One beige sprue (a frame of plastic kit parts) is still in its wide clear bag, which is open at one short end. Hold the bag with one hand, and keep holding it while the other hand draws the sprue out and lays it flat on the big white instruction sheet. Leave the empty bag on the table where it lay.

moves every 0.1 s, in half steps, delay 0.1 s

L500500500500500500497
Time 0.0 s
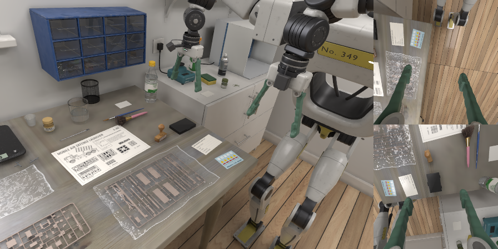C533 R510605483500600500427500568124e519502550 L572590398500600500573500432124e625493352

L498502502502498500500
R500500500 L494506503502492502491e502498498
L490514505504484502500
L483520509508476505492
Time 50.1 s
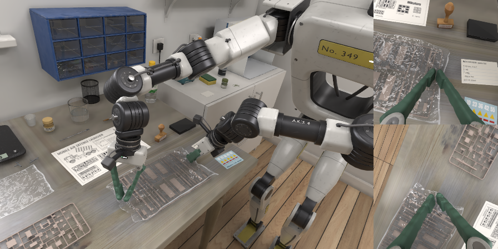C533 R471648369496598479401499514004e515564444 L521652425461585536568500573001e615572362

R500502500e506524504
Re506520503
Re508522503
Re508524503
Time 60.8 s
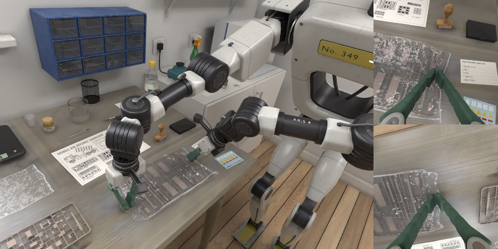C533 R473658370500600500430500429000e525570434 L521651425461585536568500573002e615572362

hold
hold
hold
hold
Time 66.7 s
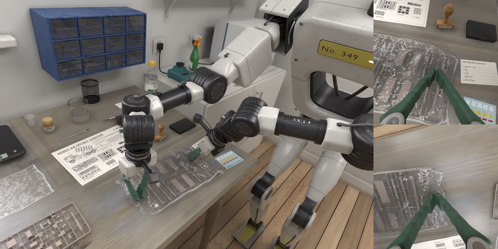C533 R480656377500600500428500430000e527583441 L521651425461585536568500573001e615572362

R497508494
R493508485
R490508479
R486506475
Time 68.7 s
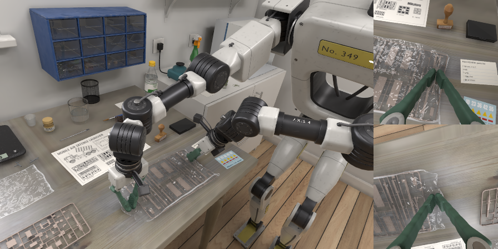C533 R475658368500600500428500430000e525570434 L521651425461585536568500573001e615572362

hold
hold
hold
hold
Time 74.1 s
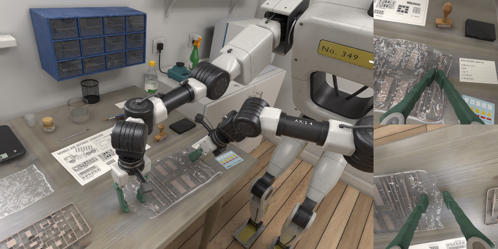C533 R477657371502600502428503430042e527577436 L523651425461585536568500573001e616573361

R509510509500500500507
R509510509 L502500500
R507508509500500500507 L502500502
R507508509 L502500500
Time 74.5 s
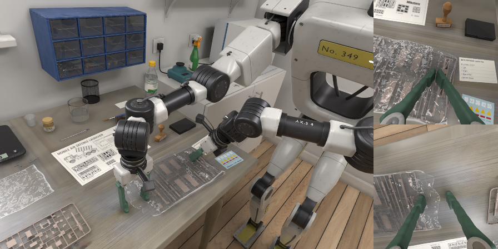C533 R479657372502600502428503430056e528580437 L523651425461585536568500573001e616573360

R507510507
R507508509500500500500 L502500498
R509508509
L502502500
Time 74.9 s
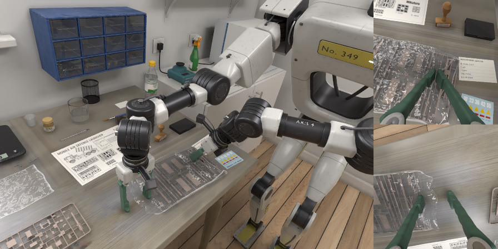C533 R480657373502600501428502431060e529583438 L524651425461585536568500573001e617573360

hold
hold
L502500498
hold
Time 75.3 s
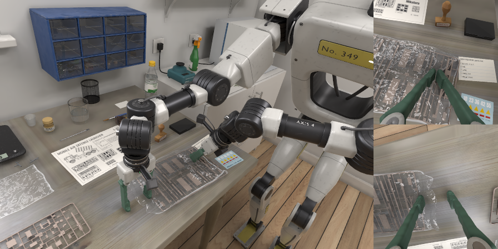C533 R480657373501600501428502431060e530584439 L524651425461585536568500573001e617573360

L500500500
hold
hold
hold
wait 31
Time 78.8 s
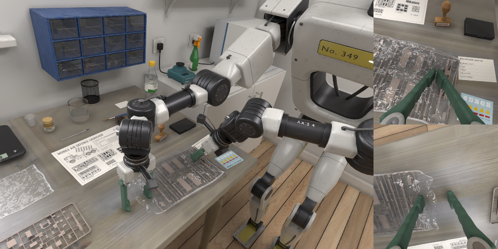C533 R480657373501600501428502431060e530584439 L524651425461585536568500573001e617573359

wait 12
R502496502500500500500
R504484502498502502483
R506482504
R509490509500502502462
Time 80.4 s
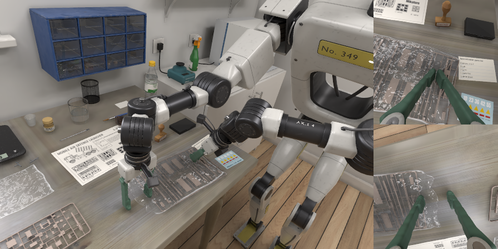C533 R481655374500600500427500431055e531586439 L524651425461585536568500573001e617573359

R511496511
R511502511e506510503
R505502506e494494499
Re488484499
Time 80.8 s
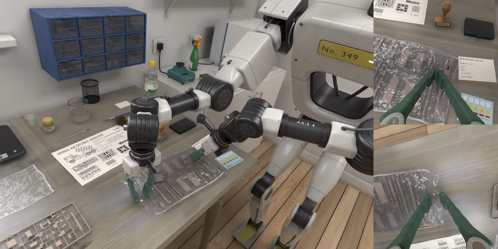C533 R483654376499600500427500432021e534590440 L524651425461585536568500573001e617573359

R500500500500500498479e486482499
R504500502e492490499
R509504507e504506500
R509506507e508510503
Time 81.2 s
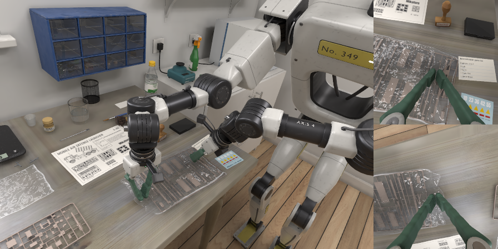C533 R483654376500600500427500432000e532587439 L524651425461585536568500573001e617573359

R506512504500500500500e502508504
R502514502
R500516502
R498512498
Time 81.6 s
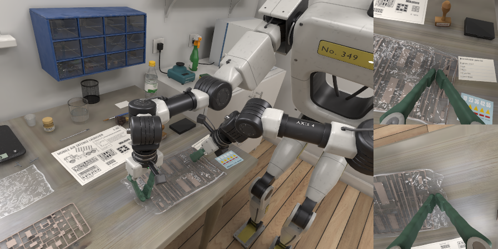C533 R484657377500600500427500432000e533589440 L524651425461585536568500573001e617573359

R496510496
R491508491
R485508485
R480508478
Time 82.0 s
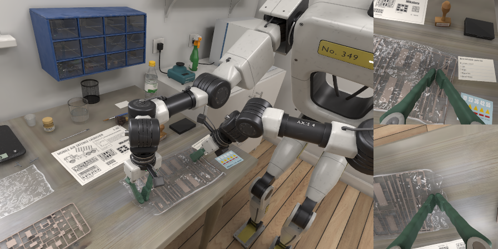C533 R483658376500600500427500432000e531588441 L524651425461585536568500573001e617573359

R476508474
R476508474
R474508474
R476504476
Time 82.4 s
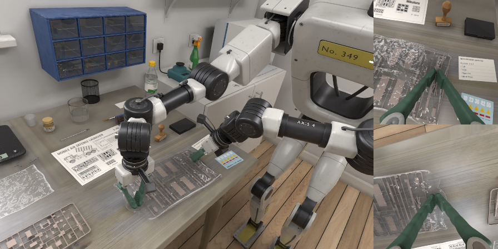C533 R478658371501600501427501432000e527578437 L524651424461585536568500573001e617573359

R481498482
R489490489
R496480496
R500480500
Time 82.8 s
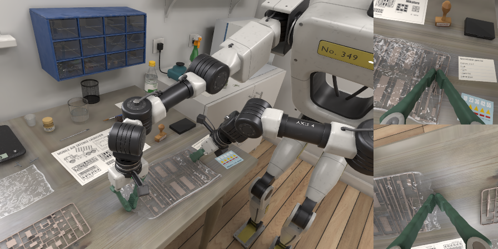C533 R475656368500600500427500432000e526570434 L524651425461585536568500573001e617573359

hold
R500498500
hold
hold
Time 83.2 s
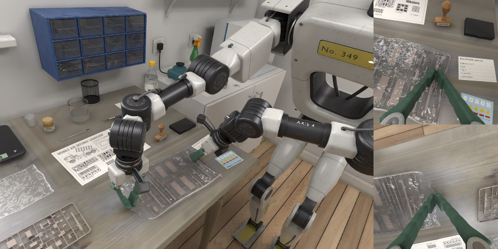C533 R475654368500600500427500432000e525571434 L524651425461585536568500573001e617573359

hold
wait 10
R509502509502500498500
R517502515504502496500
R520504522506502495500
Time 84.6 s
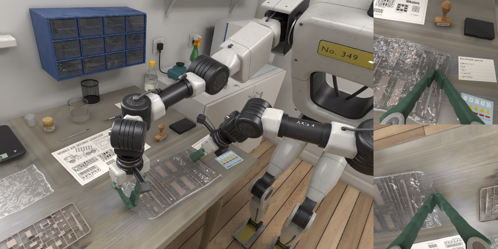C533 R477654369501600501427501432000e525571435 L524651425461585536568500573001e617573359

R522504522507502493500
R517506515
R509510507
R504514504
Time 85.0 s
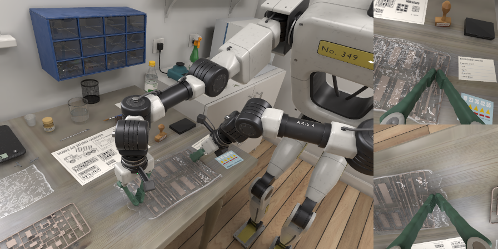C533 R480655372504600504426506433000e526574436 L524651425461585536568500573001e617573359

R500514502
R500512500
R500510498
hold
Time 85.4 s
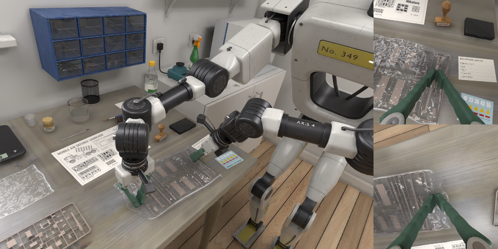C533 R480657373504600504426506433000e526575436 L524651425461585536568500573001e617573359

R502510500500500498513
R504508502500500500500 L500502500
R506508504498500502521 L502502500
R507508507 L504500502
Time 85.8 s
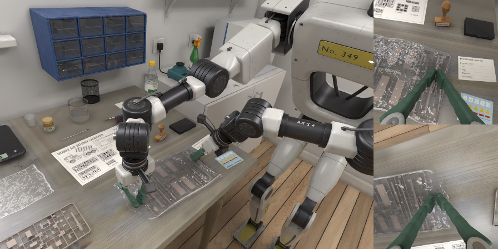C533 R481657373504600504426505433008e526575436 L524651425461585536568500573001e617573359

R509510511498500502517 L504500502
R511510513 L504500500
R511512513500500500512 L504502500
R509510511 L504500502
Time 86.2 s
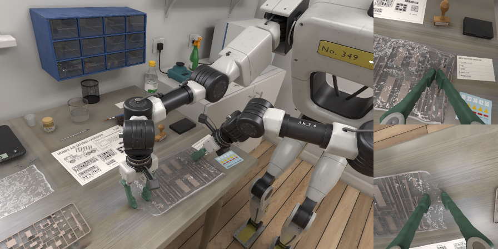C533 R482657374502600501426502433031e527581438 L526651425461585536568500573001e617574359

R511510511502500500511 L504500502
R509508511
R507508509 L504502500
R507508507500500498500 L504502502
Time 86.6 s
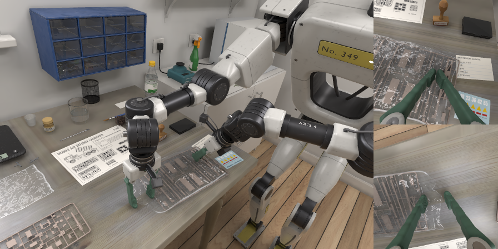C533 R483657376501600501426502433045e529584439 L526651426461585536568500573001e618574358

L504500502
R506508504
L500500500
hold
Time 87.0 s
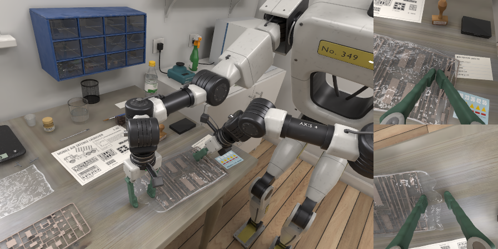C533 R484657376501600501426502433045e529585440 L527651426461585536568500573001e618574358

hold
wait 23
L498500498
L496500496
L495500494502500502500
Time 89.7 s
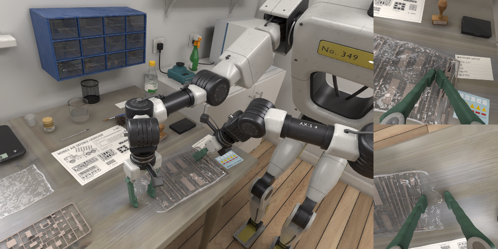C533 R484657376501600501426502433045e529585440 L527651426461585536568500573001e618574358

L493498491
L493498489
L491498491502502502500
L493500491
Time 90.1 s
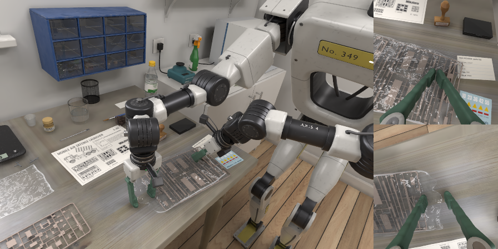C533 R484657376501600501426502433045e529585440 L526651424461584537568500573001e618574357

L493500489
L491498489
L493498489502500502500
L493500489
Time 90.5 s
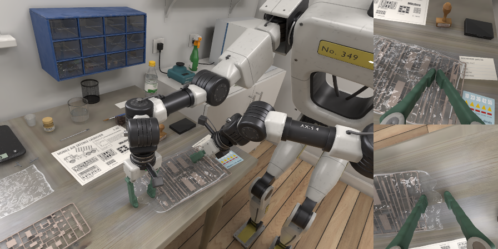C533 R484657376501600501426502433045e529585440 L524650422460583538569500572001e618574357

L493500489502500502500
L493498491
L493500491502500502500
L493500491
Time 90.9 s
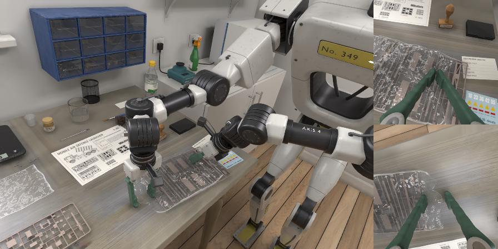C533 R484657376501600501426502433045e529585440 L523650420459582539569500572001e619574355

L493500491502502502500
L491498493
L493498491
L493498491502500500500
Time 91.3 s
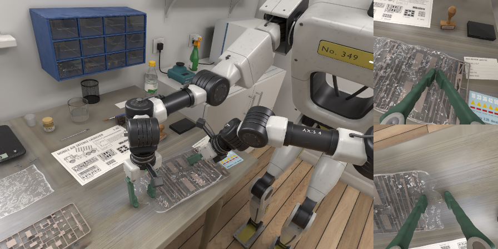C533 R484657376501600501426502433045e529585440 L521650418458581541570500572001e619574355

L493498489502500502500
L493498491
L493500491
L491500491502502502500
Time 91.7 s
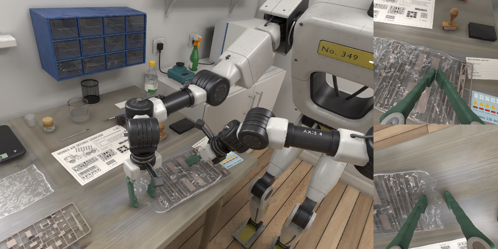C533 R484657376501600501426502433045e529585440 L520650417458581541570500572001e619573354

L491498491
L493498489
L493498491502500502500
L493500491
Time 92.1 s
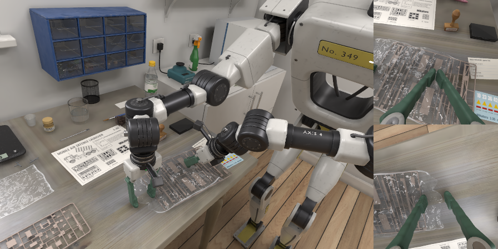C533 R484657376501600501426502433045e529585440 L518649415457580543570500571001e619572355

L493500491
L495498494
L496500496
L498500498502500502500
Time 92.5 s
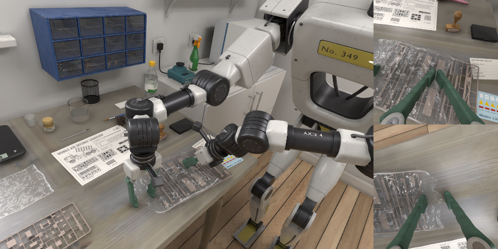C533 R484657376501600501426502433045e529585440 L517649413457579543570500571001e619572354

hold
L500500498500500500500
L498500500
hold
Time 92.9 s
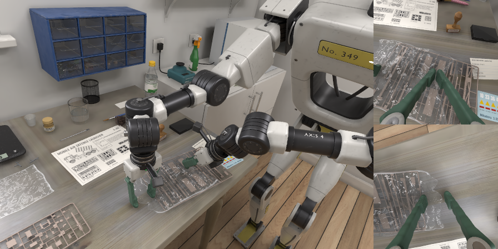C533 R484657376501600501426502433045e529585440 L517649413456579544570500571001e619573354

hold
hold
hold
hold
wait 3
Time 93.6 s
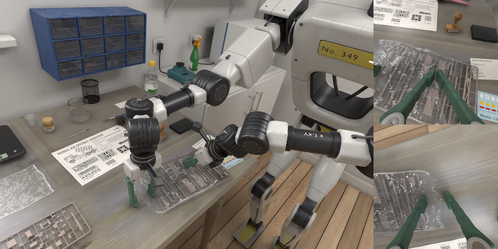C533 R484657376501600501426502433045e529585440 L517649413456579544570500571001e619572354

hold
hold
hold
hold
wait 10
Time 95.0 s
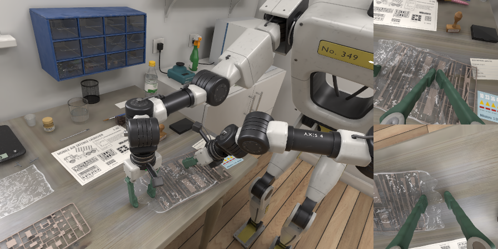C533 R484657376501600501426502433045e529585440 L517649413456579544570500571001e619572354

hold
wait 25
R502500502500500500493
R500492502498500502479
R496478500496500504500
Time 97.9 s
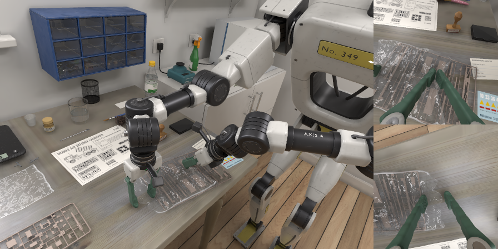C533 R484657376501600501426502433045e529585440 L517649413456579544570500571001e619572354

R494468499496500506473e514510495
R496472498e517510493
R498480500498500504500
R498490500
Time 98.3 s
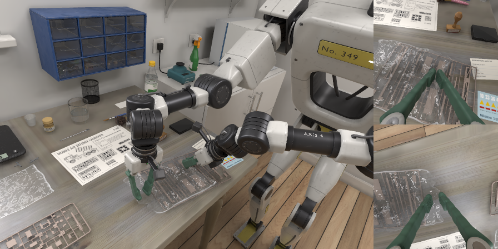C533 R483651376498600498426497433017e532587439 L517649413456579544570500571001e619572354

hold
hold
hold
hold
R498500500
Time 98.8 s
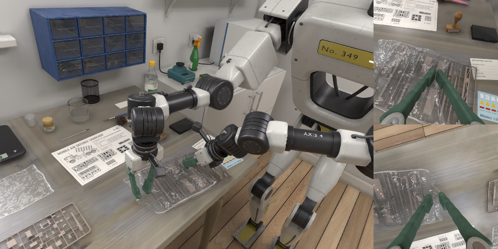C533 R483650376497600497426496433017e533588439 L517649413456579544570500571001e619572354

R494498499500502502500
R488496499498504504500
R486494497497506506500
R482494496497508508500e491500507
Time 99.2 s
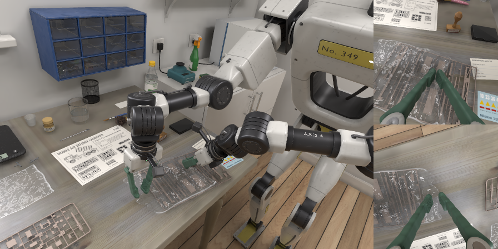C533 R481649376495600497424494435017e533588439 L517649413456579544570500571001e619572354

R480492496495510510500e489500509
R478490494493512511500e489500511
R477488492493512511500e489500513
R477486490491512511500e489500515
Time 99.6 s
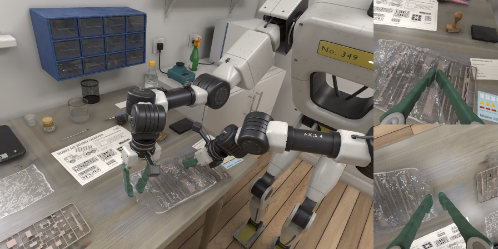C533 R477647375487599494420486441017e531588441 L517649413456579544570500571001e619572354

R479484486491512511500e489500515
R481482484489512513500e487500515
R484480481489512513500e485498517
R487482483487512511500e485498517
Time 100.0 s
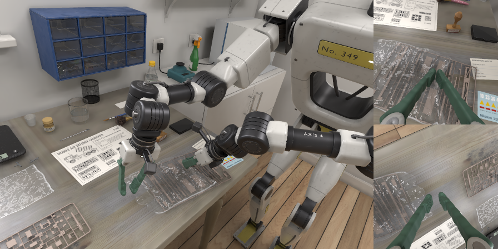C533 R473644372477597488417474450017e528588444 L517649413456579544570500571001e619572354

R496484480487510509500e482496519
R502490480487508509500e484498519
R508492481487508507500e484496521 L500500500
R515500485488508503500e484498521
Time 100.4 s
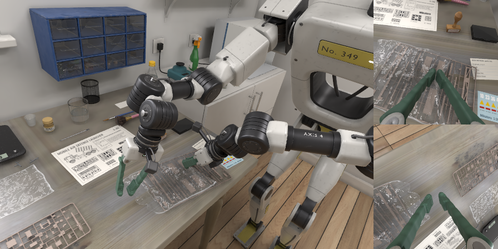C533 R472641367469593482416464459017e525588448 L517649413456579544570500571001e619572354

R521504486488506501500e482496523
R523508490490504501500e478492524
R519500494492500501500e474484524
R508488497492496501500e468474525
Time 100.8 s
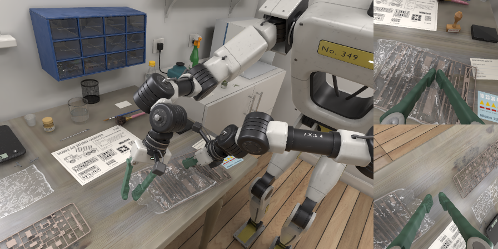C533 R476642365466591476415459466017e521587453 L517649413456579544570500571001e619572354

R494472496494490503500e462462527
R484462501496486506500e457452530
R477456506496484506500e455444534
R477458512498482504500e457442536
